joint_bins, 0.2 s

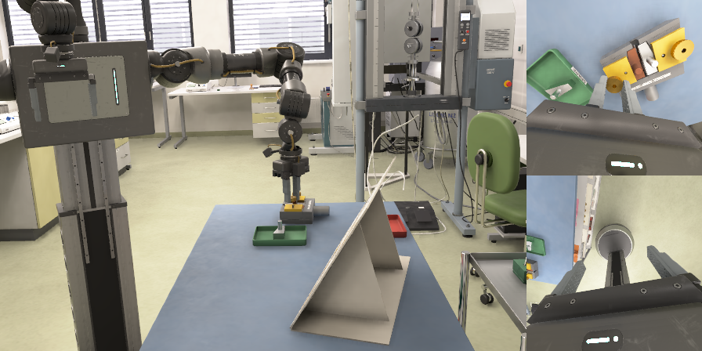R joints 153 7 -126 124 -34 39 -154, 379 -80 413, 0 0 -100, 0 -100 0, 110. L joints 14 92 -44 119 -62 -12 130, 274 546 83, 0 0 -100, -27 96 0, 26. Torso joints 847. Base. Camera 1673 -184 562, -88 40 -25, 42 90 -4

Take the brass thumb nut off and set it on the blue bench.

128 128 128 128 128 128 128 255 128 126 129 146 121 119 145 0 128 128 128 128
